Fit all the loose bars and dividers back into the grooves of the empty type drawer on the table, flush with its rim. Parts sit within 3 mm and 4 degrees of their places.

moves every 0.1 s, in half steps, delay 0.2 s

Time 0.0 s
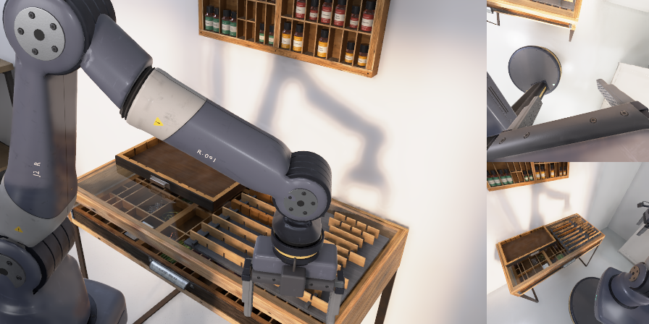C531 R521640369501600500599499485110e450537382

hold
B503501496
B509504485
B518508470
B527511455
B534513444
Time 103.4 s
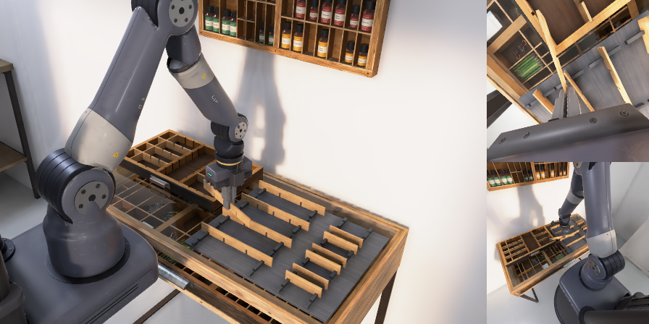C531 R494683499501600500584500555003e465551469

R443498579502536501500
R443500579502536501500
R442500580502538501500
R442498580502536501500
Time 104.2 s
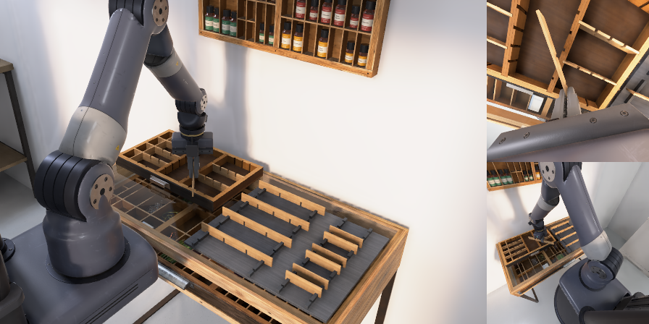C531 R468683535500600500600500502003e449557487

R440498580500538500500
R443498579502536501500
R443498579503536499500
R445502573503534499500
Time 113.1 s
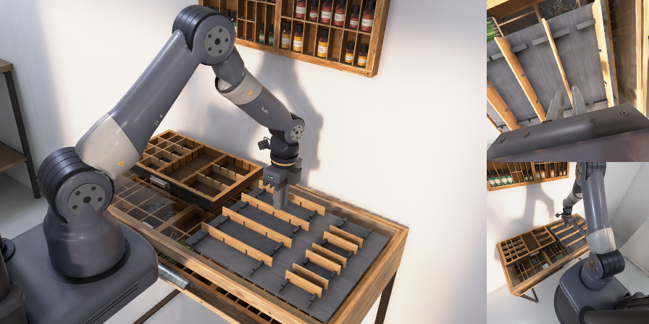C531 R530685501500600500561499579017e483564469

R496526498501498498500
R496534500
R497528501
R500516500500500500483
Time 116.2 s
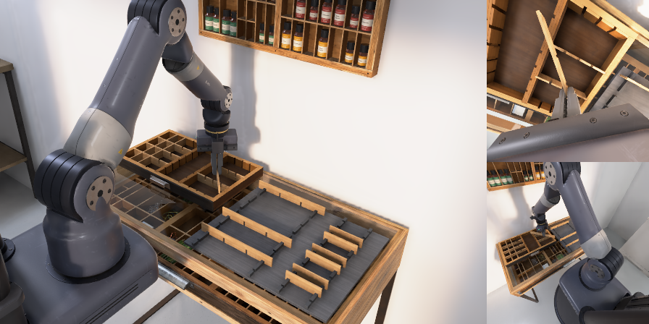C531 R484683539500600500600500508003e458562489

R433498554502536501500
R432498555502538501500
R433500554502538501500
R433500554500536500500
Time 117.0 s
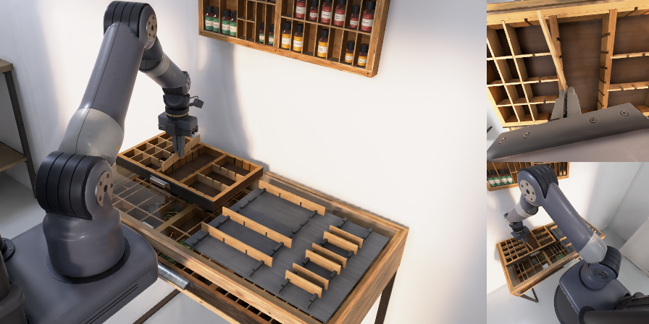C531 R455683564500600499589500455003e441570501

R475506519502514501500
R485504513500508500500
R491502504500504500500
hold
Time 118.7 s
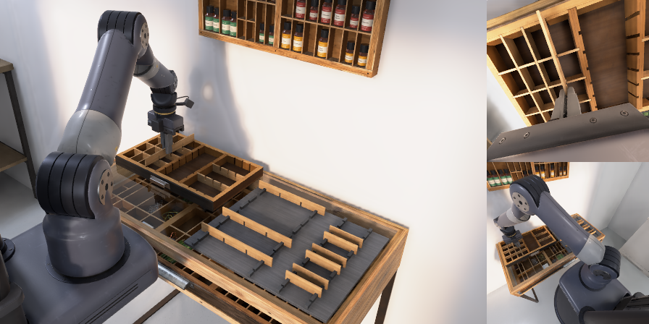C531 R445686572499600500580500440003e437575506

hold
hold
R501508498
R501516498
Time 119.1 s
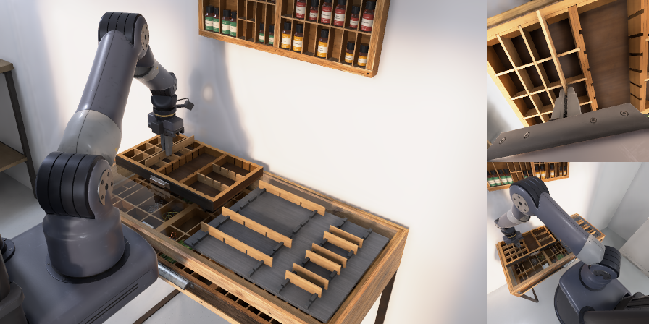C531 R445687572500600500580500440003e437576506

R499516497
R500512496
R502508496
hold
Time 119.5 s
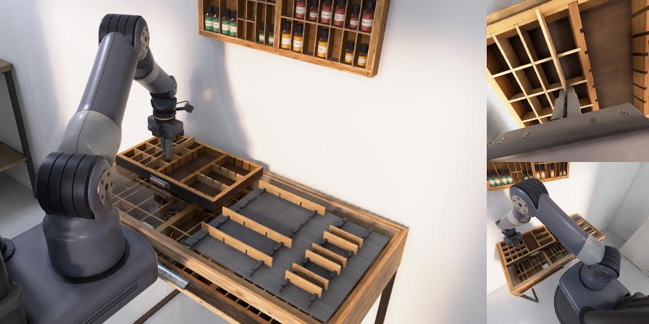C531 R445690572500600501580500440003e437577507

hold
hold
R499508497496500503500
R499514497496500504500
R499516497496500504500
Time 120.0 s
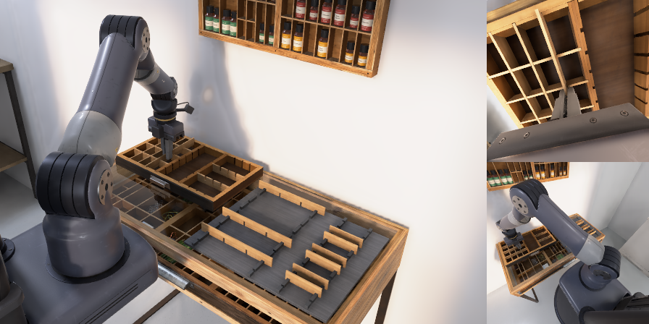C531 R445691572500600500580500440003e437578507

R501514498
hold
hold
R501508498500500500514
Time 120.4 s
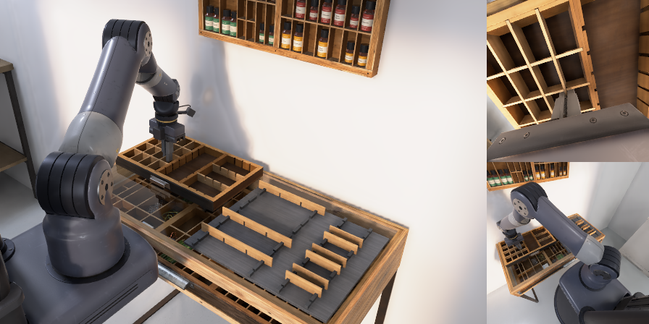C531 R445693572497600497580501440003e438581509

R501506498
hold
R499494497
R500494496
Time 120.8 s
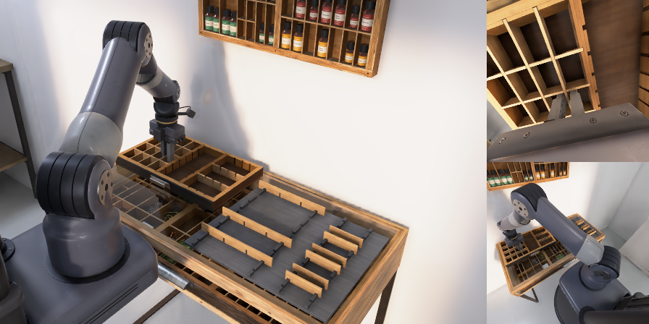C531 R445694572497600497580501440017e438582509

hold
R501482498
R501458498
R504450493500498500500
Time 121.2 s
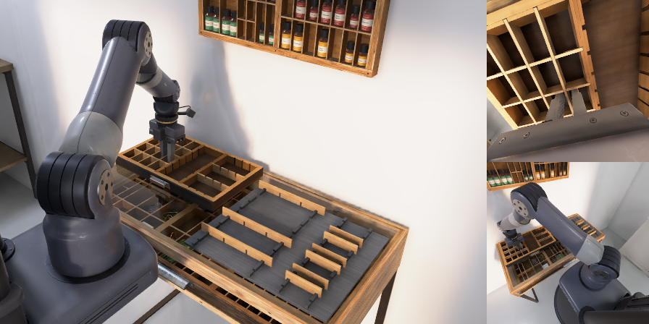C531 R445693572497600497580501440017e438581509

R508460484500494500500
R516476472500488500500
R524490456501482498500
R533496438501476498500
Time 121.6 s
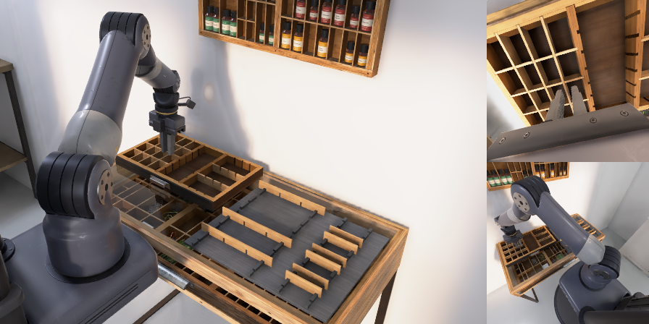C531 R446685570497600497581501442017e438575505

R542496425500468500500
R547498416500464500500
R548498412500464500500
R547496414500464500500
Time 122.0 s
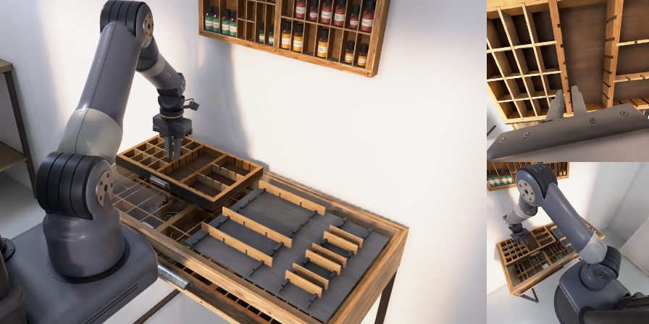C531 R453684558498600497590500457017e441567499

R547498414500464500500
R547498414500464500500
R547498414500462500500
R548498412500462500500
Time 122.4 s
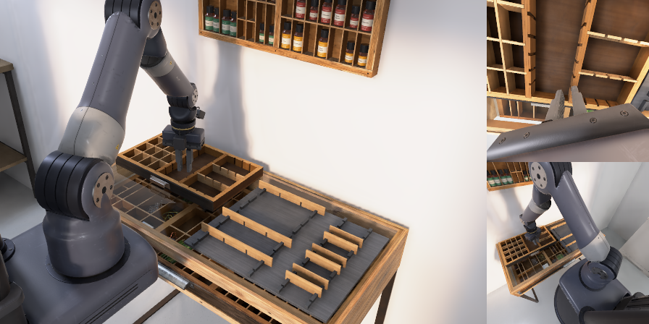C531 R464684539499600497599500484017e447559491

R547498414501464498500
R547498414501464498500
R547498416500464500500
R547498416500464500500
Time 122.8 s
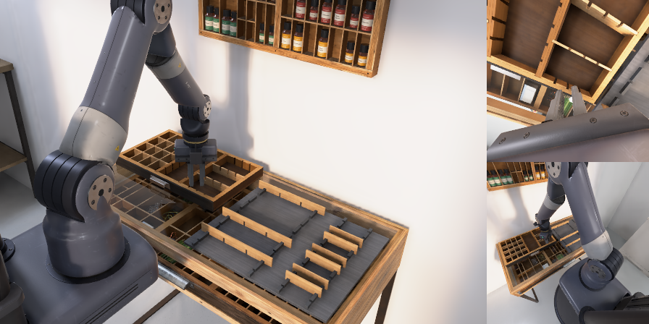C531 R474684521500600498599500512017e453554481

R546498418500464500500
R546500418500462500500
R547500416500462500500
R547498416500464500500
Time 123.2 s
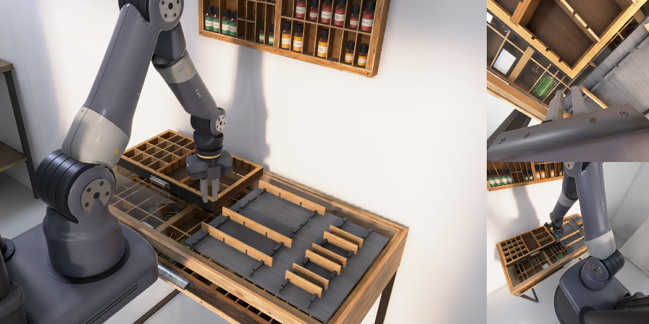C531 R485683502501600499592500539017e460550472

R546498418500464500500
R543500423500466500500
R537502431501470498500
R530504444501474498500
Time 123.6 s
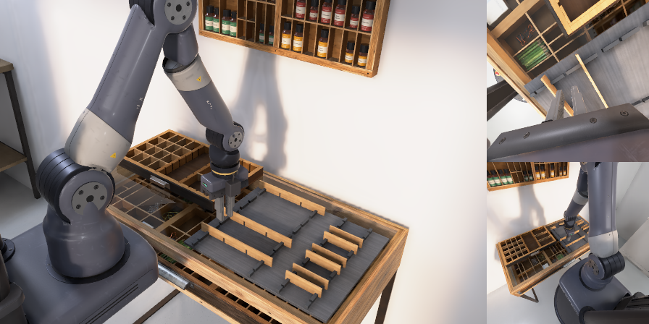C531 R495683484501600500578500563017e467548462

R525506454500480500500
R519506467500486500500
R511504479500492500500
R504502488500496500500
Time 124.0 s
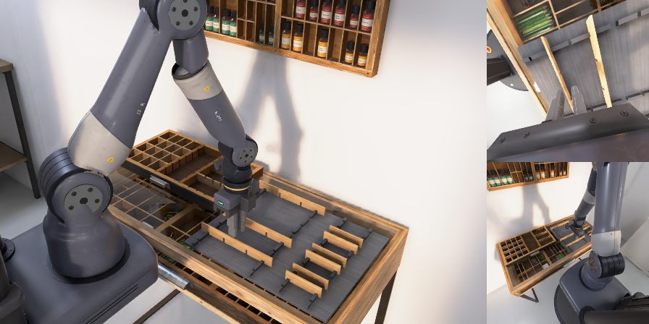C531 R502684471501600501564499577017e472549454

hold
R500500500
hold
hold
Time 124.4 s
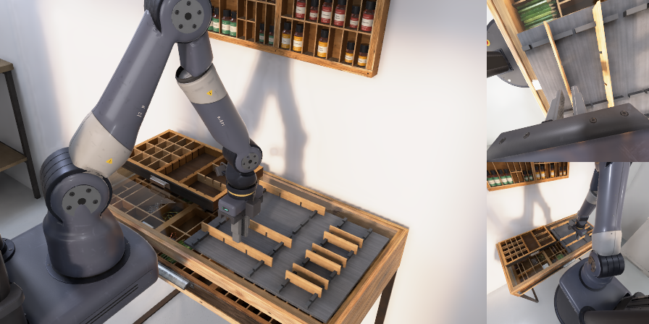C531 R504685468501600501561499579017e474549453

hold
R494510504
R483528512
R480536513
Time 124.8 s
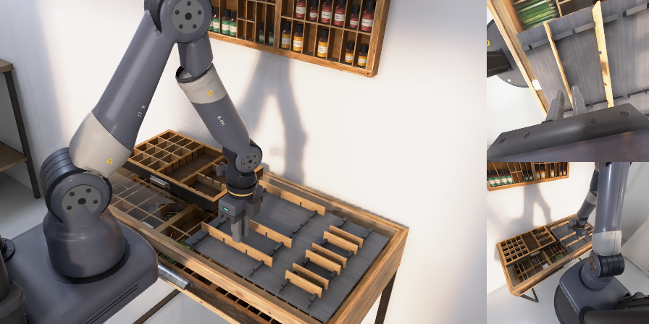C531 R504685468501600501561499579017e474549453

R490528506
R497516501500498500483
R500508500
hold
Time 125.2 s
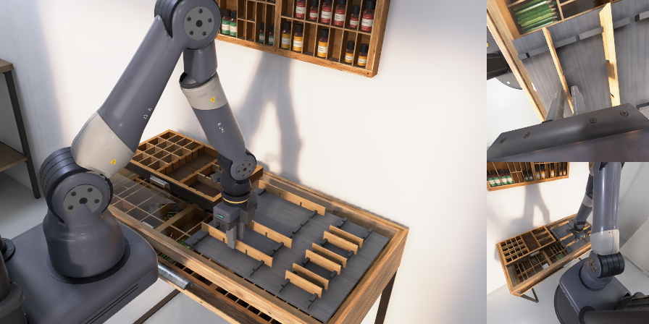C531 R501692470501600501561499580017e477553457

hold
hold
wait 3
R500488500
R500470500
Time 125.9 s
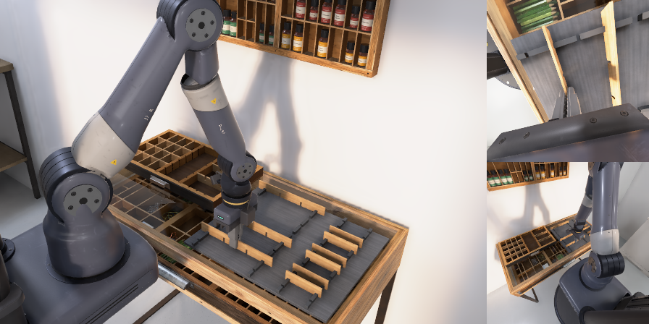C531 R501693470501600501560499580003e478554458

R499458502500502500500
R497456510500506500500
R495466520500512500500
R491484531500518500500
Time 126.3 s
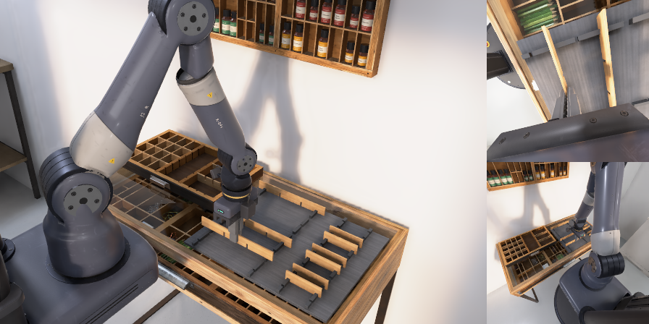C531 R501687471501600501561499579003e474550455

R490498542500526500500
R487502554500532500500
R486500560500536500500
R486500564500536500500
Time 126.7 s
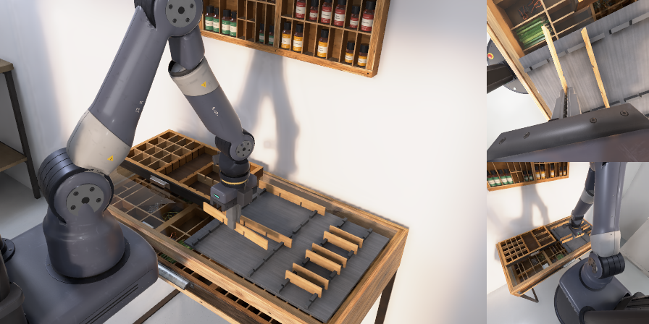C531 R499683477501600500571499570003e469548457

R486500564500536500500
R485500562502538501500
R486498560502538501500
R486498560500536500500
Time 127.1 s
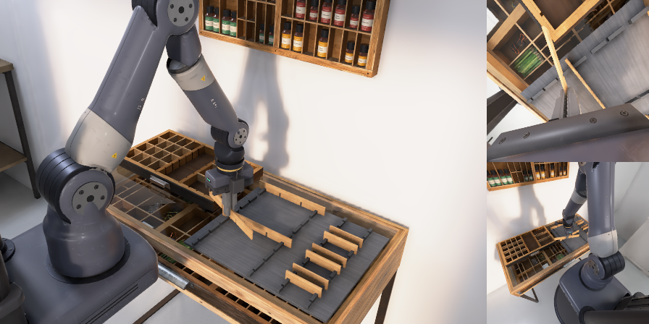C531 R496683491501600500588499548003e467550465

R485500562500536500500
R485500562502536501500
R486500560502536501500
R486500560500536500500
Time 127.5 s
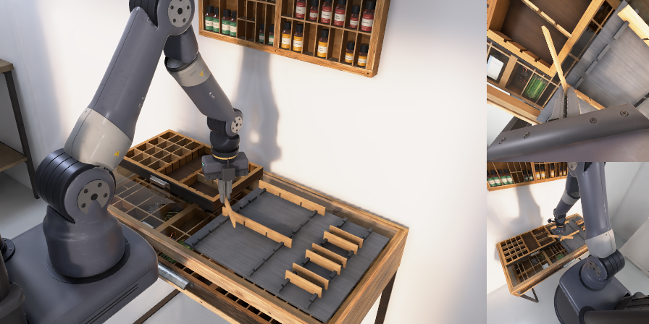C531 R493683505501600500598499522003e464552472

R486498560500536500500
R486498560502536501500
R485500562503536499500
R486500560500536500500
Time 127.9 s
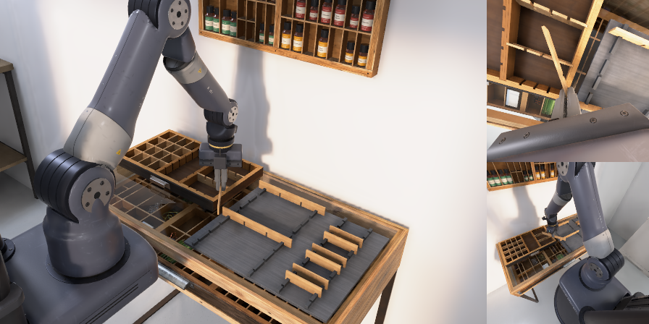C531 R490683519500600499600500494003e462556479

R487498563500536500500
R487500563502536501500
R487500558503534499500
R487502547501530498500
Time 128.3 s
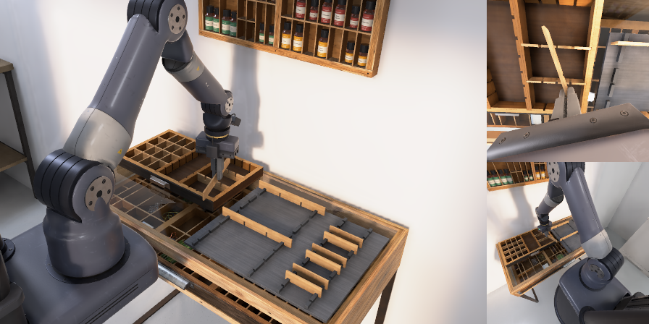C531 R487683533500600500594500467003e459560486

R489504539500524500500
R494506530502520501500
R496506522502514501500
R496504513500508500500
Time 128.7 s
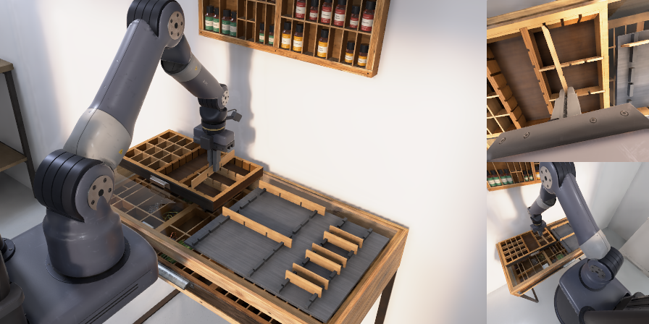C531 R484684545500600500584500446003e457565492

R497502505500504500500
hold
hold
hold
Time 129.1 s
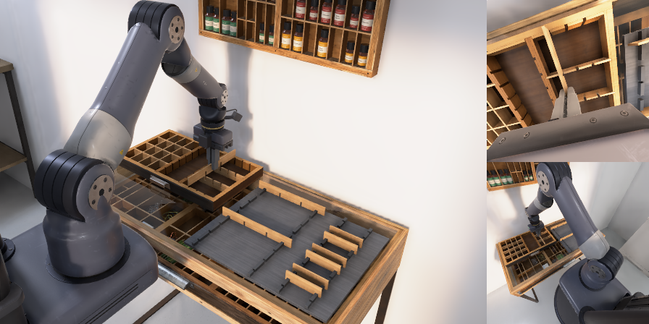C531 R483685549500600500580500440003e457567494

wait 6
R501500498
R501502498
R499508497
R499512497
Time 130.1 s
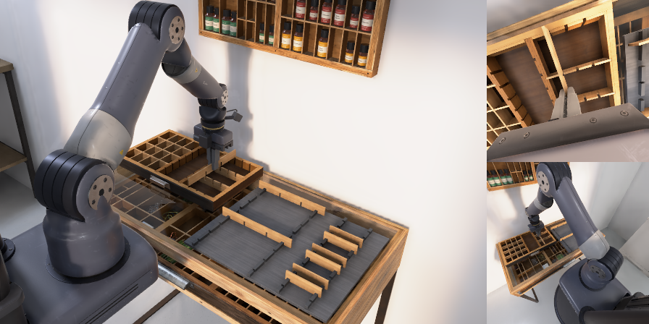C531 R483685549500600500580500440003e457568494

R499510497
hold
hold
hold
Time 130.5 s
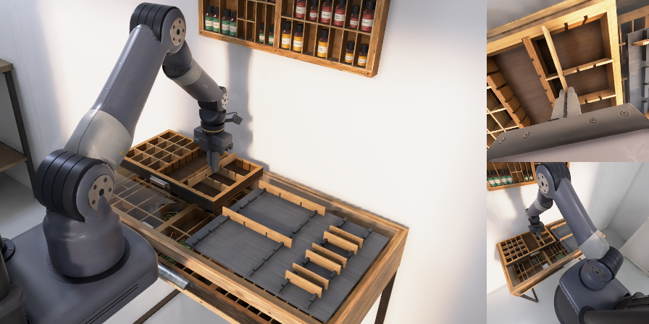C531 R483688549500600500580500440003e458569495

R501508498501500498500
R501516498
R499516497
R499514497
hold
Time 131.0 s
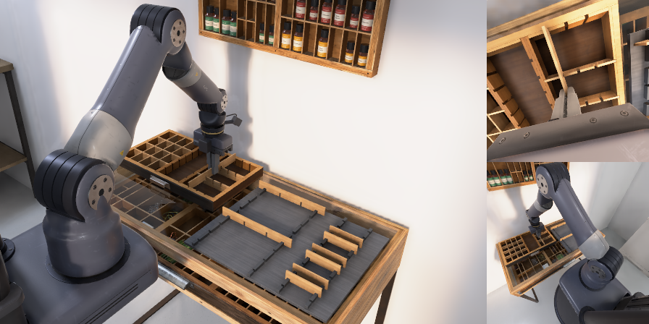C531 R483689549501600501580500440003e458570496

hold
hold
R501508498
R501516498
R499516497
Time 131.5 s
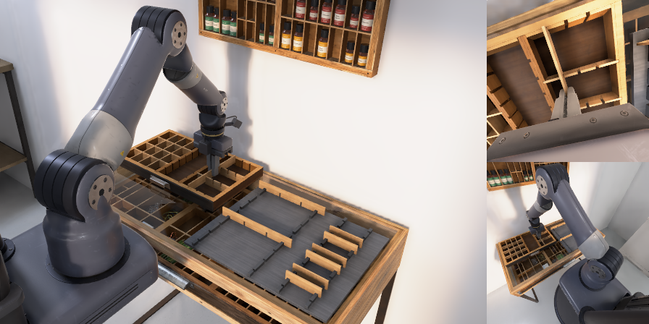C531 R483691549500600500580500440003e458571496

R499514497
hold
hold
R499506497502500501514
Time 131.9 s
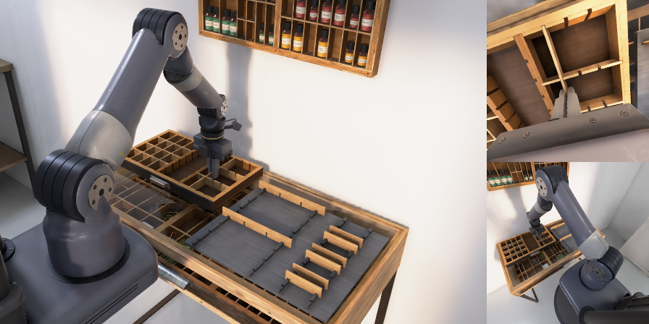C531 R483693549501600501580500440003e458572497

hold
R501502498
hold
R500494500
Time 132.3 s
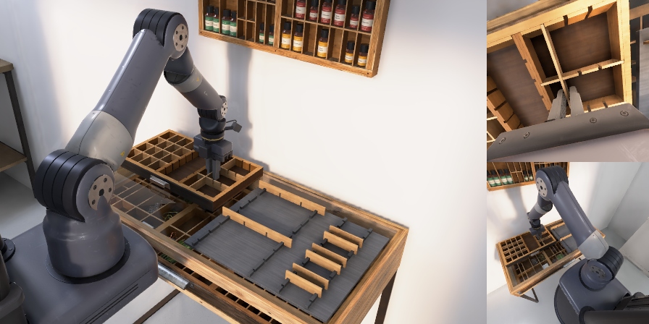C531 R483694549500600501580500440016e459572497

hold
R501482498
R501460498
R501452494500498500500
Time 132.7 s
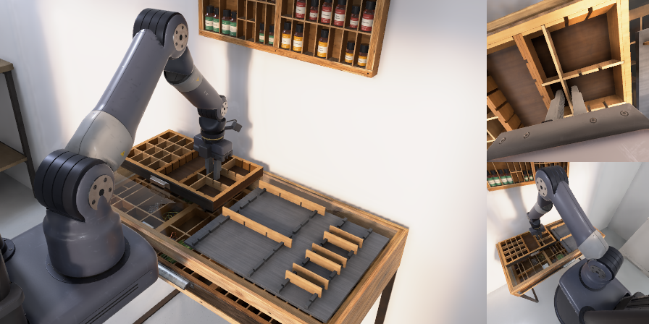C531 R483693549500600501580501440017e459572497

R503458490500494500500
R509472482500488500500
R514488471500482500500
R519496462500476500500
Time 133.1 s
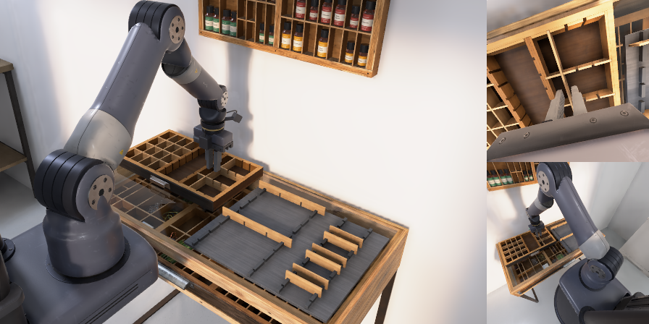C531 R483685548500600501581500441017e457567493

R523498454498468499500
R527498446498464499500
R527500446500464500500
R527500446500464500500
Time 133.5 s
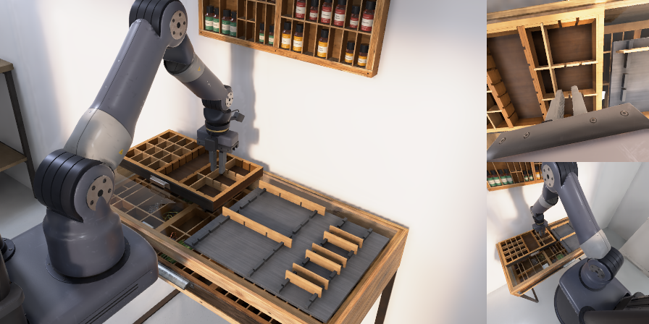C531 R487683540500600501591500458017e459563489

R526498448500464500500
R527498446500464500500
R526498448500464500500
R526498448498464499500
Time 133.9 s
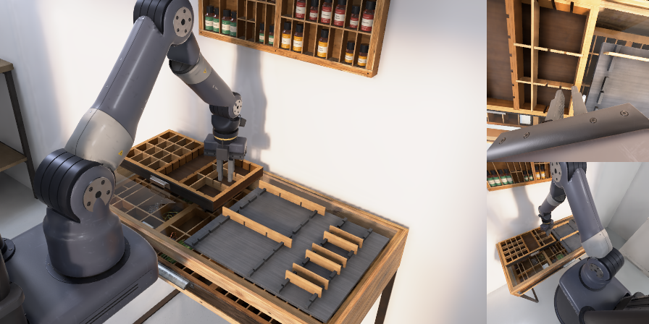C531 R493684529500600501599500484017e463560484

R527498446498464499500
R527498446500464500500
R526498448500464500500
R526500448498464499500
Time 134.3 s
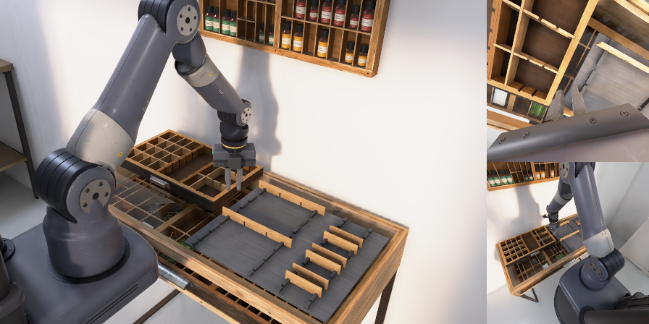C531 R499684517500600501599500512017e467558478

R526500448498464499500
R526498448500464500500
R526498448500464500500
R526498448500464500500
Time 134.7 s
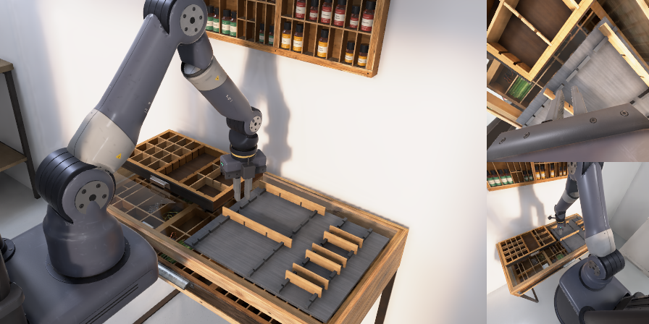C531 R505684506500600500592499539017e471556472

R527500446500462500500
R525500450500466500500
R521502457498470499500
R517502466499476497500
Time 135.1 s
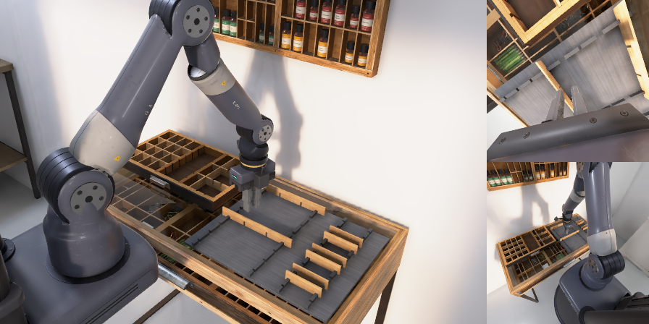C531 R512683495500600501578499563017e474555466

R513504473501482498500
R511504479500486500500
R506504487500492500500
R502502492500496500500
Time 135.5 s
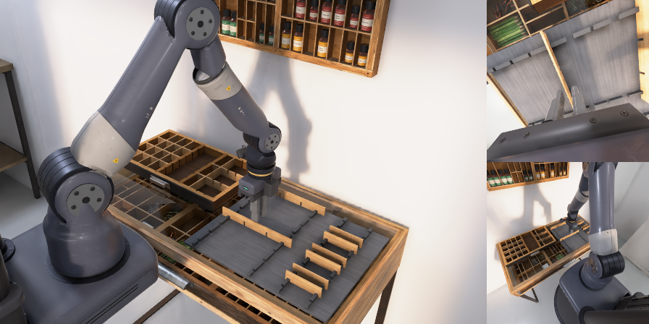C531 R516684487501600501564499577017e477555462

hold
hold
hold
hold
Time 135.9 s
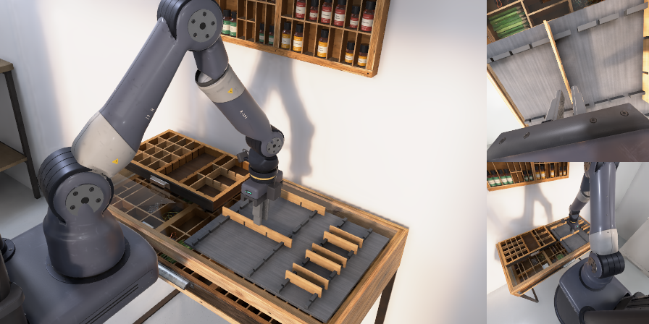C531 R517685485501600501561499579017e478555461

hold
R494510504
R484528514
R481536515
R487530507
R496516500500498500483
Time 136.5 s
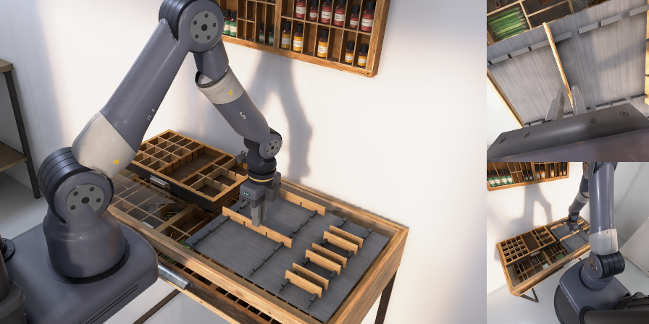C531 R515688486501600501561499579017e479557463

R499508497
R501502498
hold
hold
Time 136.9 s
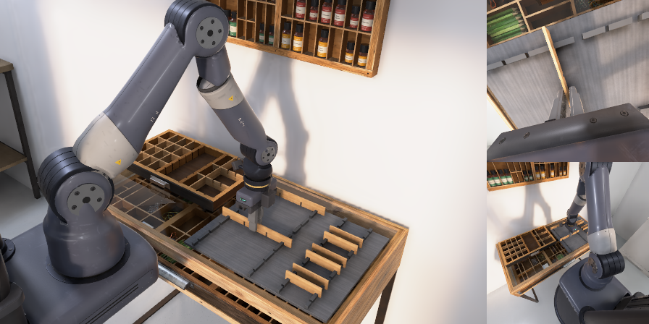C531 R514693487501600500560499580006e481559465

hold
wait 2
R500488500
R500470500
R499458502500502500500
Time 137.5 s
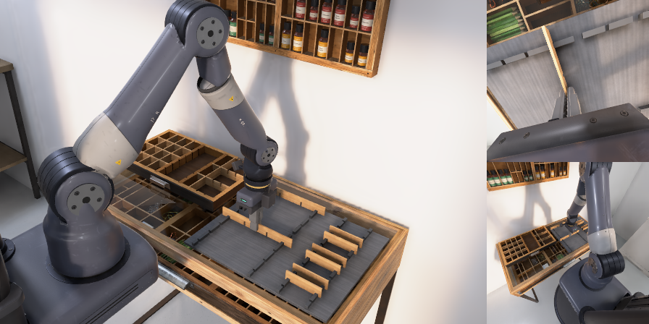C531 R514692487501600500560499580003e481560465

R495456506500506500500
R491466513500512500500
R489484521500518500500
R487496531500526500500
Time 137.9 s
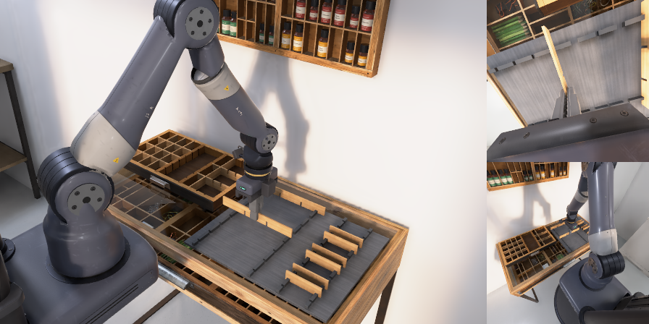C531 R513684488501600500563499578003e476555463

R482500540500532500500
R480498544500536500500
R480498544500536500500
R479500543500536500500
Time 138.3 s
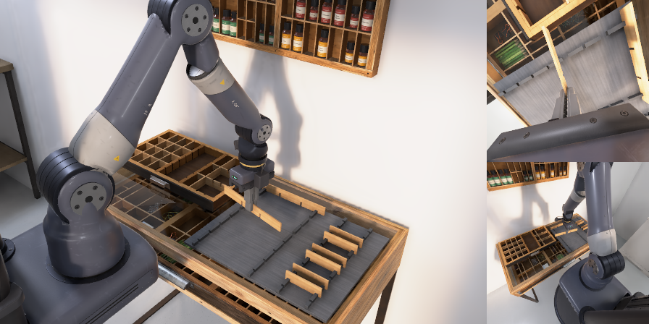C531 R510683496501600500578499563003e473554466

R478500545500536500500
R479500546502536501500
R480500544502536501500
R480498544500536500500
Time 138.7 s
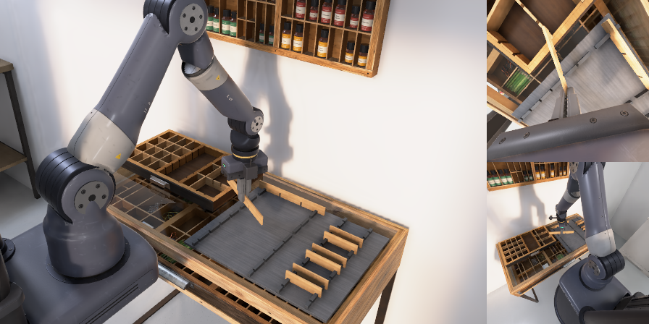C531 R505683506501600499592500539003e470556471

R480498544500536500500
R480500544500536500500
R480500544502536501500
R479498543503536499500
